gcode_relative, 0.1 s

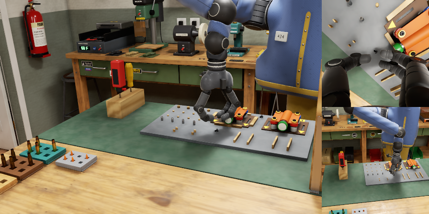R 676 42 57, 1 0 -100, -95 32 -1, 19, tips 0 -21 158, 15 20 160, -15 20 160. Camera 1516 794 515, -59 -74 -34, -77 64 -6

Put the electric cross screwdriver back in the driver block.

G91 G1 X-0.8 Y0.5 Z-0.6 A0.1 B0.0 C-10.3 S19.0
